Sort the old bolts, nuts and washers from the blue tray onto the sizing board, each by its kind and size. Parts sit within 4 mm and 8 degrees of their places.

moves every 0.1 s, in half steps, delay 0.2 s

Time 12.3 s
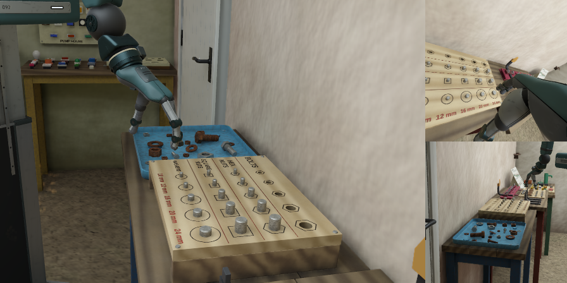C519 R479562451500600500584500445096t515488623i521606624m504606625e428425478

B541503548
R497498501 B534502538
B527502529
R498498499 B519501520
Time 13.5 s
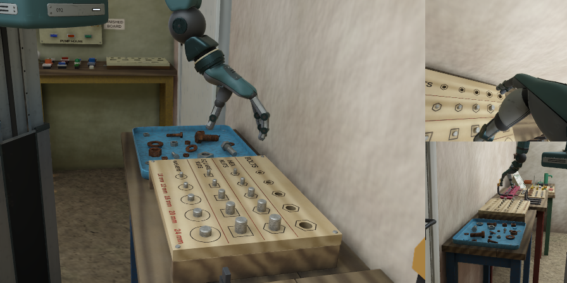C519 R516562466500600500593500464096t515488623i521606624m504606625e464425482

hold
hold
hold
Ri499500500m500495500
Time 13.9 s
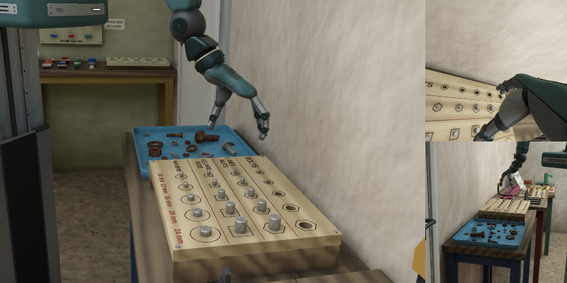C519 R516562466500600500593500464096t515488623i521606624m504606625e464425482

Ri497500500m500471496
Ri495500500m501447477
Ri495500500m502447460
Rm502468455
Rm501489471
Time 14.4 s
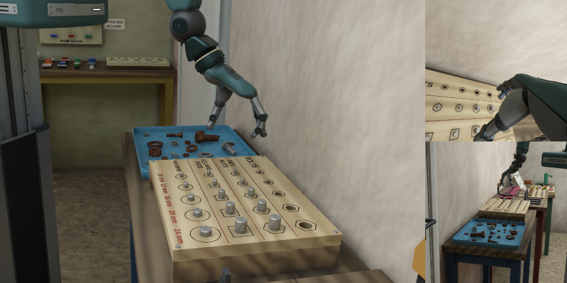C519 R516562466500600500593500464087t515488623i518605624m504575620e465425482

Rm500499489
Rm500500496
hold
hold
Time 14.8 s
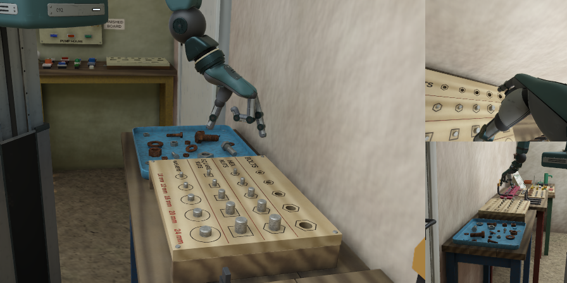C519 R516562466500600500593500464072t515488623i515605624m506544575e465425482

R497504519500496500500t500508502i500486502
R494510542500490500500t500512502i500483502
R491516567499484502500t500511501i500485501
R489518584499480502500t500511500i500489500
R486518599498476499500t500509500i500489500
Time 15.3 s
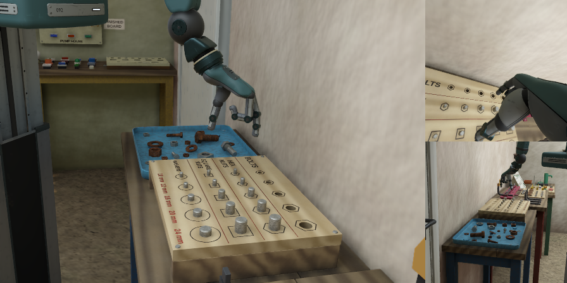C519 R515563472500600499595500468056t515497625i515591626m506544574e465425484

R482520606498474499500t500510500i500489500
R477518610497472501500t500510500i500495500
R474514610499472502500t500509500i500495500
R468510609500472500500t500509500
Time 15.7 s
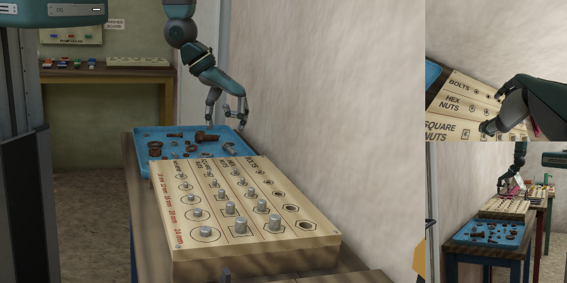C519 R511568492500600498599500486037t515508625i515578626m506544574e470427494

R462510607498470499500t500499499i500496499
R455518602498470499500t500505499i500491498m500500498
R448530598499472502500t500501500i500498500m500500501
R446542591499472502500t500507499i500495499m500500499
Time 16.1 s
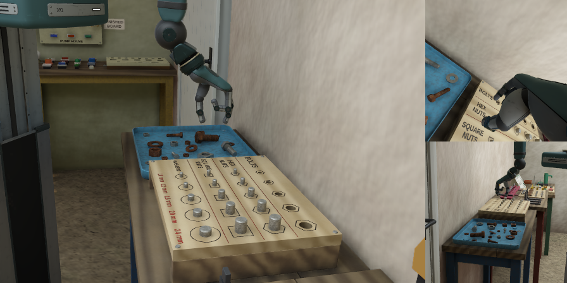C519 R504570514501600496600500508028t515515624i515574625m506544574e472429508

R446550587500472500500t500502500i500504501m500500501
R447554578498474499500
R451552568498476499500m500500501
R461542554500480500500
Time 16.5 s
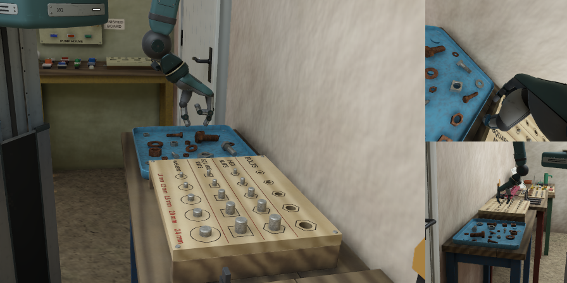C519 R493579532502600495596500528022t515520624i515572625m506544573e475437523

R471530539500486500500
R485516522
R494506508
hold
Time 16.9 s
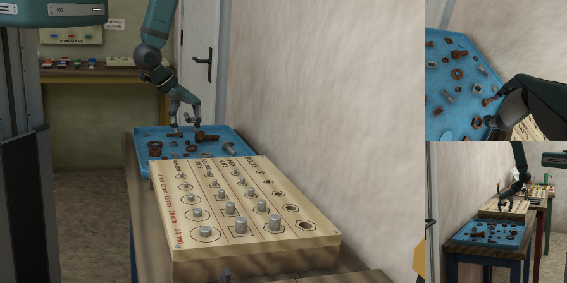C519 R485588542502600494591500541024t515519624i515574626m506544574e475448535

hold
R506506509498494499500t500497500i500504500
R517514518495488497500
R526522530493482496500
R535526538490478493500
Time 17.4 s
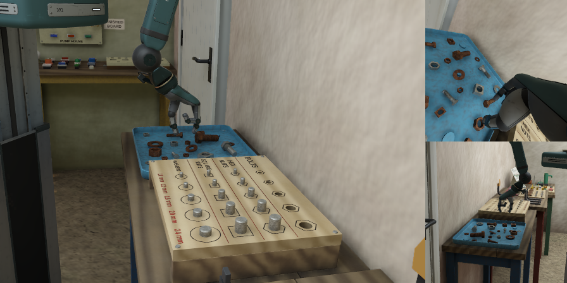C519 R485588543503600494591500542025t515519624i515575626m506544574e475449536

R542532545488472492500
R544536549487472491500
R541542547488474492500
R534546540490478493500
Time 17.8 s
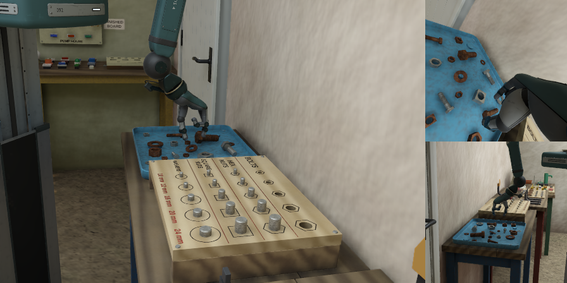C519 R493594550509599488583500556029t515517624i515578626m506544574e475454541

R519544525493486496500
R507538512
R501522503
R499508502501500498500
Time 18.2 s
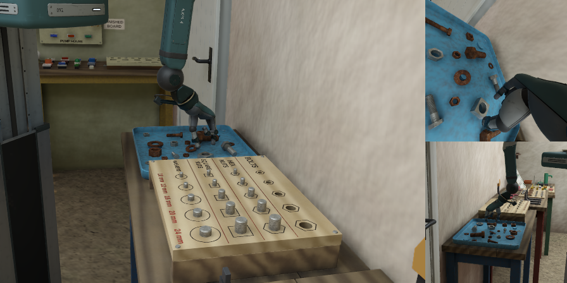C519 R500603558516597482573501569029t515517624i515578626m506544574e474463545

hold
hold
R501512498
R501526498
